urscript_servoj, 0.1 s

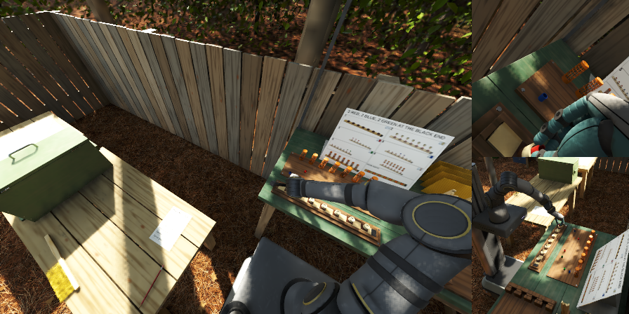R joints 26 44 60 127 66 -48 -65, 448 170 61, 3 0 -100, 100 -1 3, 4, tips 13 29 105, 20 46 106, 5 47 105. Torso joints 578. Base. Camera 5 199 725, 54 33 -77, 52 -86 0
servoj([0.4504, 0.7737, 1.0409, 2.2159, 1.1538, -0.8403, -1.1400])
rq_move(241)
set_thumb([0.013, 0.029, 0.105])
set_index([0.020, 0.046, 0.106])
set_middle([0.005, 0.047, 0.105])
set_torso([0.578])
set_base([0.000, 0.000, 0.0000])

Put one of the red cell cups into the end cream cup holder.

servoj([0.4509, 0.7746, 1.0397, 2.2153, 1.1521, -0.8393, -1.1402])
rq_move(240)
set_thumb([0.013, 0.028, 0.105])
set_index([0.020, 0.047, 0.106])
set_middle([0.005, 0.048, 0.105])
set_base([0.000, 0.000, 0.0001])
